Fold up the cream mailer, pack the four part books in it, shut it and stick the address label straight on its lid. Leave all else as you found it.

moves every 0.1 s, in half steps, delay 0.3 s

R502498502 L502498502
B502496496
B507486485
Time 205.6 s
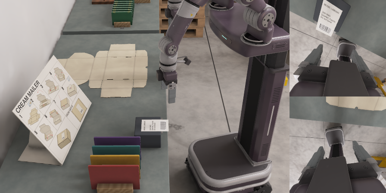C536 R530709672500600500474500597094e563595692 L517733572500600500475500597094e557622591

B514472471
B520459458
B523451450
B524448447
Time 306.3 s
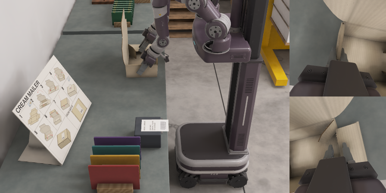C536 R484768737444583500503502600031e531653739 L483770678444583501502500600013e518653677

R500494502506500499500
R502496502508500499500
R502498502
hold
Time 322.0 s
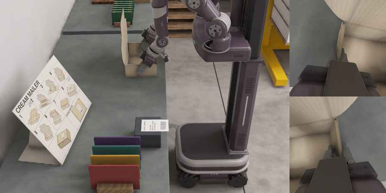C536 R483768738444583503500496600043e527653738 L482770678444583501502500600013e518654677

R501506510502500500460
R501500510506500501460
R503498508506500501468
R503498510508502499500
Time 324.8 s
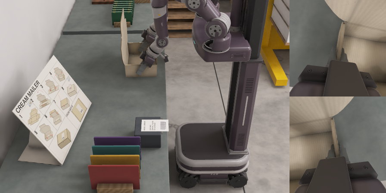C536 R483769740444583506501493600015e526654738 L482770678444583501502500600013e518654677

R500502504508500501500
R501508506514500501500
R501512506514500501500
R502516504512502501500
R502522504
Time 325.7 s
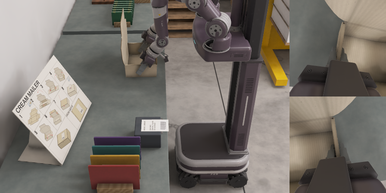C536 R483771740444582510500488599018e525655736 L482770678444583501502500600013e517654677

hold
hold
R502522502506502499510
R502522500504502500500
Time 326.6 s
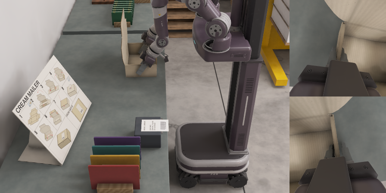C536 R483772740446584510500489599028e524656736 L482770678444583501502500600013e518654677

R499482492484500505500
R499486494488500505500
hold
hold
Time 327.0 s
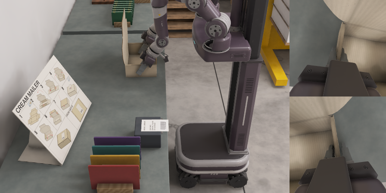C536 R483772739446584504500495600028e525655738 L482770678444583501502500600013e518654677

hold
R502498500
hold
R502498502
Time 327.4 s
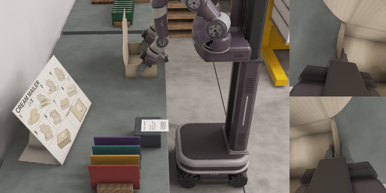C536 R483770739444583500501500600028e526654740 L482770678444583501502500600013e518654677

hold
R502498500
hold
hold
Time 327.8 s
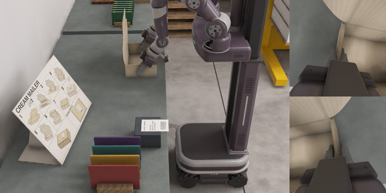C536 R483770739444583500501500600028e526654740 L482770678444583501502500600013e518654677

R500488500
R498480500500500500473
hold
R500496500
hold
L502500498500500498519
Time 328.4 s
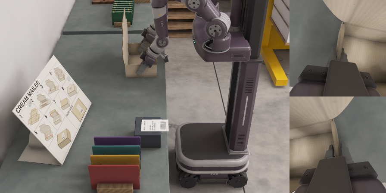C536 R483768739444583500500500600024e527652740 L482770678444583501502500600013e518654677

R502498500
hold
L500500500
hold
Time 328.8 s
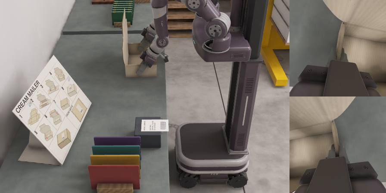C536 R483767739444583500500500600014e527652741 L482770678444583501501500600015e518654677

hold
R502500500 L504492500
L512468501500500502500
L520440502500500504500
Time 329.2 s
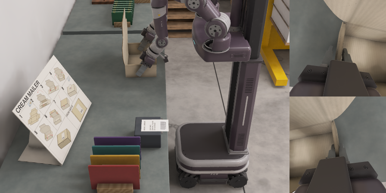C536 R483767739444583500500500600014e527652741 L482771678445583501501500600032e517654677

L526420500500500504500
L528410498501500506503
L521418482501498510500
R498500500 L513430459499498512500
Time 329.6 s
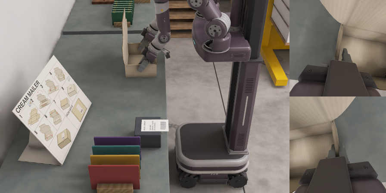C536 R483767739444583500501500600014e527652741 L485762678443582501501500600032e522648676

R478500500 L506440425499500514500
R454500498 L505446397499500516500
R428498498 L504458381501500516500
R416498499 L504472377499500516500
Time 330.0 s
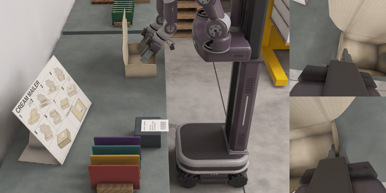C536 R482767739444583500500500600014e527652741 L488746672437578501501500600035e533634670

R428498500 L502484381499498514500
R454498500 L501494392499498514500
R476498500 L497498396499498514500
L495500396499500512500
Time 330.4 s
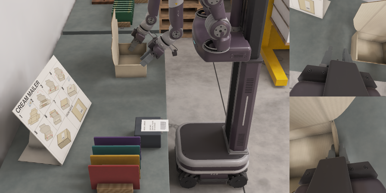C536 R467768739445583500501500600014e523654742 L489738647429570502502500600035e538629650

L493502394499500512500
L489502395499498514500
L487502393499498514500
L485506393499500512500
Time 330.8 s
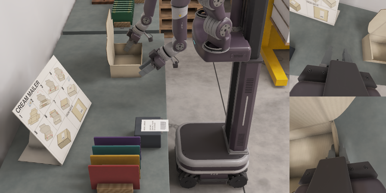C536 R462768739444583500500500600014e521656742 L487738625423563502502500600035e539632631

L483508393499500512500
L481508395499498512500
L485508417501498510500
L487506443501498506500
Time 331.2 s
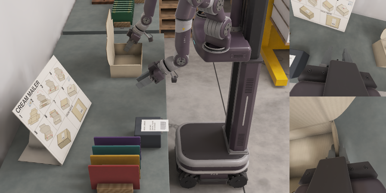C536 R462768739444583500500500600014e521656742 L484739602417556502503500600035e542639614

L494502472
L499498492
Le511510515
Le511510515
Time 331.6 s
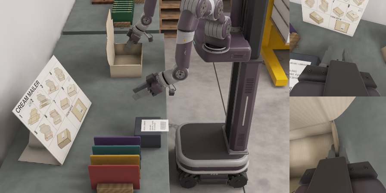C536 R462768739444583500500500600014e521656742 L480741585414551502502499600035e544646603

hold
Le511510513
L500496504
L501496506
Le511510515
Le511510513
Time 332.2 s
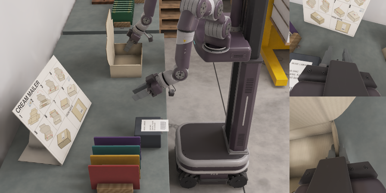C536 R462768739444583500500500600014e521656742 L480741585414551501501500600035e544647602

Le511510513
Le511510513
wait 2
B499503500
B497511500
B493523500
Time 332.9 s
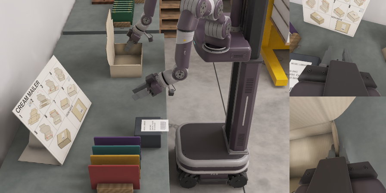C536 R462768739444583500500500600014e521656742 L480741586414551501501500600035e543647603

L504500496500500502500 B489535500
B486545500
B484553500
B482558500
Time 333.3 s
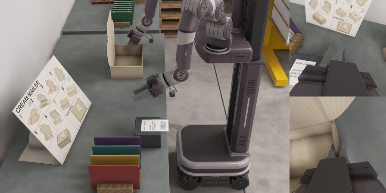C536 R464768734444583500501501600014e522656737 L482741580414551501501500600035e545647598

R500498502 B481562500
B481562500
B481560500
B482555500
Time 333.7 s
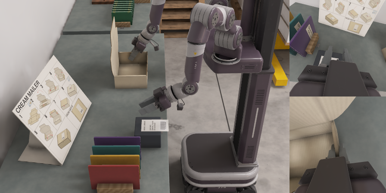C536 R471768710444583500501500600014e528656715 L489741556414550501501500600035e551647576

B485548500
B488540501
B491529501
B495516500
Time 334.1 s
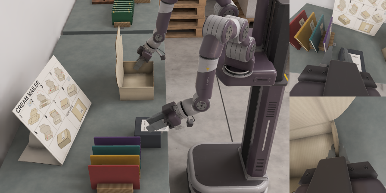C536 R479767684444583501501500600014e536656690 L497741530413550501501500600035e559647551

hold
hold
hold
hold
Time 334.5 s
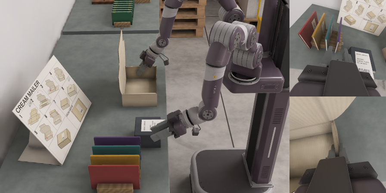C536 R482767673444583501500500600014e540656677 L500741520413550501501500600035e563647538

hold
hold
hold
hold
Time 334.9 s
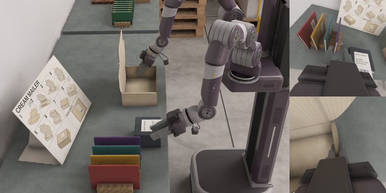C536 R481768674444583500500500600014e540656677 L500741521414550501501500600035e563647538

hold
hold
L486512501
L468528501
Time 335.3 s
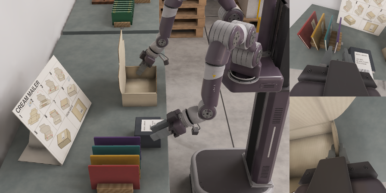C536 R481768674444583500500500600014e540656677 L500741520414550501501500600035e563647537

L452542500
L442548501
L438552501
L440552501
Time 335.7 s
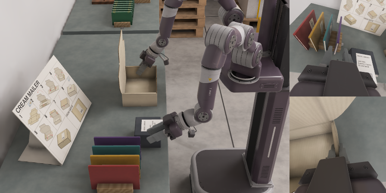C536 R482768674444583500500500600014e540656677 L495745520414550501502500600035e560650537

L452540500
L468526501
L484512501
hold
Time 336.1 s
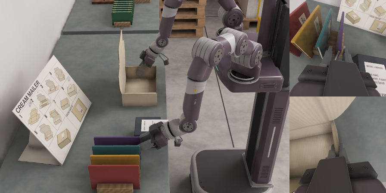C536 R481768674444583500500500600014e540656677 L482757520414550502502500600035e550662537

hold
L502496502500500500465
hold
hold
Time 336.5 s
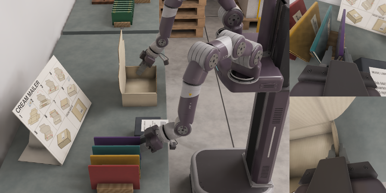C536 R482768674444583500500500600014e540656677 L478759520413550501501500600035e547666537

hold
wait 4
L502492502
L502470502
L500442502
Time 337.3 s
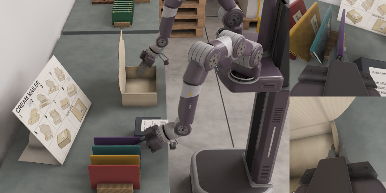C536 R482768674444583500500500600014e540656677 L478759520414550502502500600013e547666537

L501414508
L501402516
L502418526
L502442528
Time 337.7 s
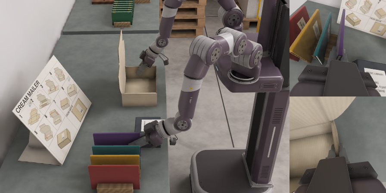C536 R481768674444583500500500600014e540656677 L478752520414551501501500600013e548661538

L502468518
hold
hold
hold
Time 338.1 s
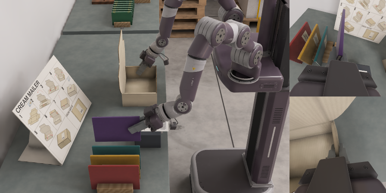C536 R482768674444583500500500600014e540656677 L479737525414551501501500600013e552647545

hold
hold
L509486513483518510500
L518474525464536519500
L525464538448552527500
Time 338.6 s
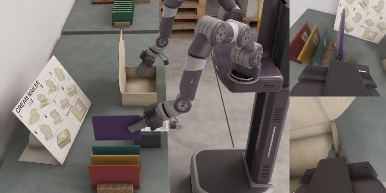C536 R481768674444583500500500600014e540656677 L479736525414551501501500600013e553646546

L529462552436564532500
L527462562433568534500
L524464568433568536500
L520468575431570536500
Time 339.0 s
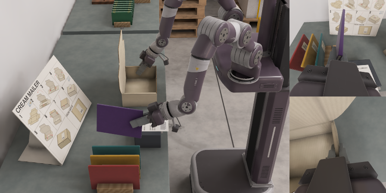C536 R481768674444583500500500600014e540656677 L481732529410542511523524594013e555646544

L519472579431570536500
L515476583433570534500
L513480587433570534500
L510486591431570534500
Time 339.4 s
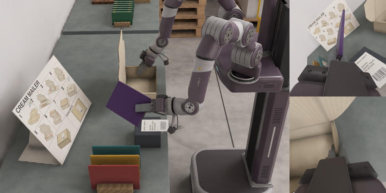C536 R482768674444583500500500600014e540656677 L486725543414532539549572550013e558646543

L506490594435566534500
L504492598448554527500
L501496602462540519500
L498500613475526512500
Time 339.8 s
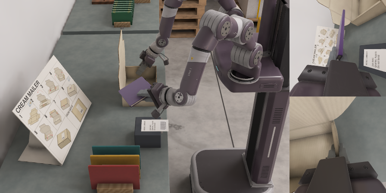C536 R481768674444583500500500600014e540656677 L489722561431539561537591483013e557641550

L492502621485518509500
L489506629489514507500
L485510634488512505500
L482514640488512505500
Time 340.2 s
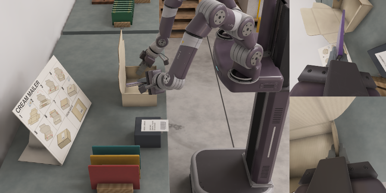C536 R481768674444583500500500600014e540656677 L488722582445550567512584447013e555636563

L482520640490512505500
L489540609494508504500e463526559
L498560572e455542540
L503572556e453552534
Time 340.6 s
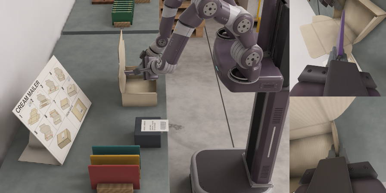C536 R482768674444583500500500600014e540656677 L485724611449554567503579439013e551635579

L503572554
L503570556
L505568554
L504556542
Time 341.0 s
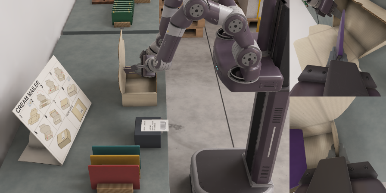C536 R481768674444583500500500600014e540656677 L483736629450555568499577437013e543643589

L502540528500498498511
L503520512
hold
hold
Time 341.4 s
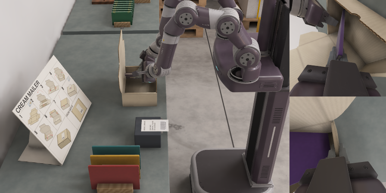C536 R481768674444583500500500600014e540656677 L483750640450554568499577437013e536654597

L502502498500500500510
L502510496496500500500
L501518494488500501512
L501526492480500502500
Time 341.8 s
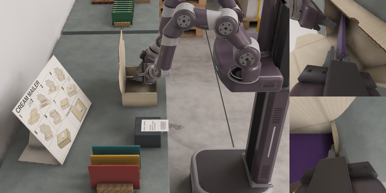C536 R482768674444583500500500600014e540656677 L483753642450555567500577437024e536656599

L499534488474498502515
L499538488470496505500
L499538492468494507518
L498536498468494507500
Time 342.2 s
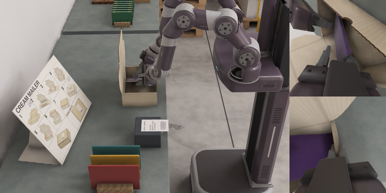C536 R481768674444583500500500600014e540656677 L483757641450560563499572431047e535657600

L500532500470496505514
L498516498472498504500
L495506492474498504500
L497500486478498506500
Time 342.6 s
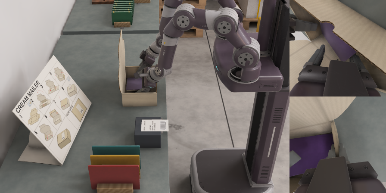C536 R481768674444583500500500600014e540656677 L482765639446570546499555417080e537660606

L498502482480498506500
L498504480482498504500
L500504482486498501500
hold
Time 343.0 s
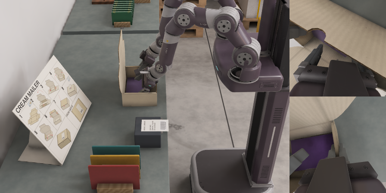C536 R481768674444583500500500600014e540656677 L481768638443575532499539408094e539660610

hold
L502498498498500500500
hold
L502498500
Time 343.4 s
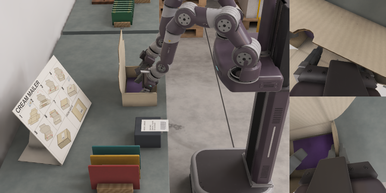C536 R481768674444583500500500600014e540656677 L481769635441577524499530405094e539660611

L502494500502500500500
L506468497506500499500
L509434493512500501496
L517400485522498504500
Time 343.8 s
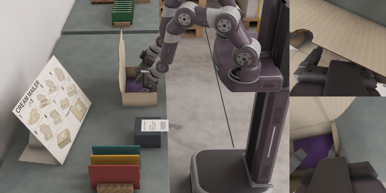C536 R481768674444583500500500600014e540656677 L481769635441577524499529404094e540660611

L524382474530498503494
L526396458538494503500
L523424440542490500492
L511456419544478496500
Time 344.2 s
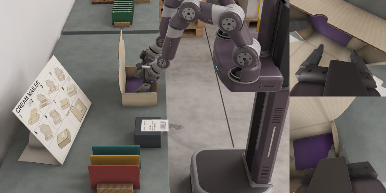C536 R481768674444583500500500600014e540656677 L483757633440574530499537407090e544650607

L501482398543468490492
L496494380543464488500
L495496368543462488492
L496496362543462488500
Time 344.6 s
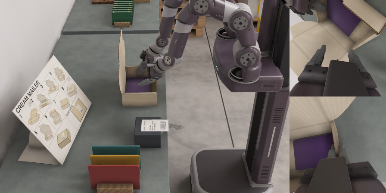C536 R482768674444583500500500600014e540656677 L487740620437563545507562422076e550640592

L496498362545460488495
L499498374549456488500
L505500389555450485496
L514498400563442483500
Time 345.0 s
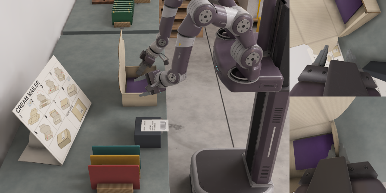C536 R481768674444583500500500600014e540656677 L485739593430555546531581451060e548642573

L522498410569438482497
L533500415571436482500
L539500418571436480497
L541500420573436480500
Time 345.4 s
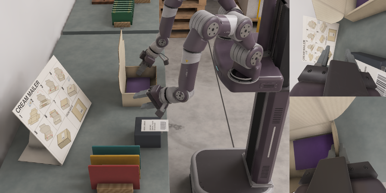C536 R481768674444583500500500600014e540656677 L486739569420546539550586501051e550647557

L541502420573436480497
L537502419571436480500
L531502417569438480497
L521506412563446483500
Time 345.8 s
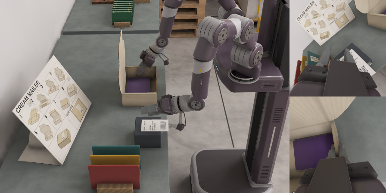C536 R482768674444583500500500600014e540656677 L494739550412542523545560566045e556648547

L510512405549456486500
L493524398527474492500
L479536397510490497497
L477536414
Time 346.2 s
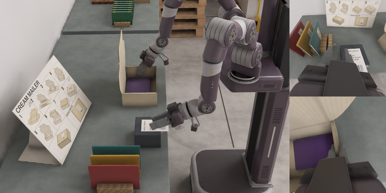C536 R482768674444583500500500600014e540656677 L500741532412547506513513598039e562647541

L483528439
L491512471
L497502492
hold
